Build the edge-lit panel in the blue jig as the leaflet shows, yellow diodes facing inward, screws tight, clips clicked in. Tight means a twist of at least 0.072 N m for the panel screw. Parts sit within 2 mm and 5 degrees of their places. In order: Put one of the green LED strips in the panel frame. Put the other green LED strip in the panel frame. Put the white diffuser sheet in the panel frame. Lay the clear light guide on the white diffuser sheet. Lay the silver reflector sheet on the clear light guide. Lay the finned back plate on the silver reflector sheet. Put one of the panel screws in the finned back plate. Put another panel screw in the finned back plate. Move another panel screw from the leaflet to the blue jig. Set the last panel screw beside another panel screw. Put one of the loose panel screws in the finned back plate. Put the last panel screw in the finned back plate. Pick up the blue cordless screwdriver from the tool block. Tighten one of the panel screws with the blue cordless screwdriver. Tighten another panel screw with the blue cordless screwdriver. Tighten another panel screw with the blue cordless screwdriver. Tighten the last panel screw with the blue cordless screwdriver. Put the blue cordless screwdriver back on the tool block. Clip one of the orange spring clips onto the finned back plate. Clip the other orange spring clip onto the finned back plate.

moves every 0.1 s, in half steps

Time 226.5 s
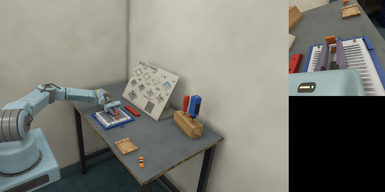C526 R461659513559519421420502440018e366628509

hold
R500496500
hold
hold
R500498500
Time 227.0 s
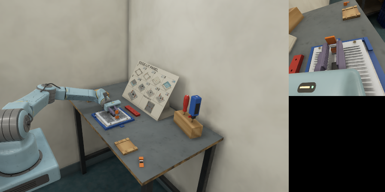C526 R461658513559519421420502440018e366628509

hold
R498502500
R496508501
R498510500
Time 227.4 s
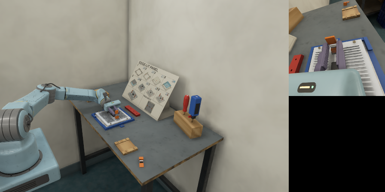C526 R461658513559519421420502440018e366628509

R498510500
R500508500
hold
hold
